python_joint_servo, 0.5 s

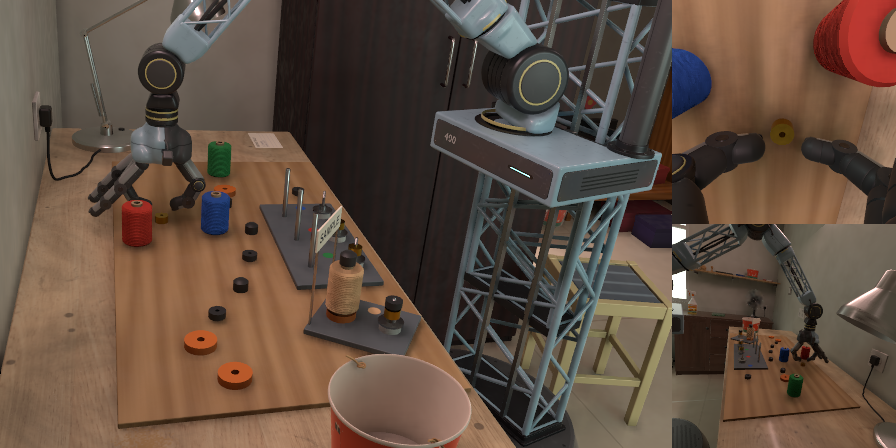R joints 17 48 -4 95 4 38 -8, 734 -243 39, 0 0 -100, 96 -27 1, 33, tips 0 -30 158, 30 122 160, 0 27 160, -30 124 157. Torso joints 527. Camera 1171 1009 623, -52 -75 -41, -85 52 11
arm.servo_j([0.298, 0.829, -0.067, 1.650, 0.077, 0.659, -0.134])
arm.gripper.move(0.033)
arm.move_thumb(0.000, -0.030, 0.158)
arm.move_index(0.030, 0.122, 0.160)
arm.move_middle(0.000, 0.027, 0.160)
arm.move_ring(-0.030, 0.124, 0.157)
torso.move(0.527)

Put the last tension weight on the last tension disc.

arm.servo_j([0.297, 0.840, -0.066, 1.655, 0.077, 0.639, -0.134])
arm.move_index(0.030, 0.126, 0.155)
arm.move_middle(0.000, 0.027, 0.161)
arm.move_ring(-0.030, 0.125, 0.157)
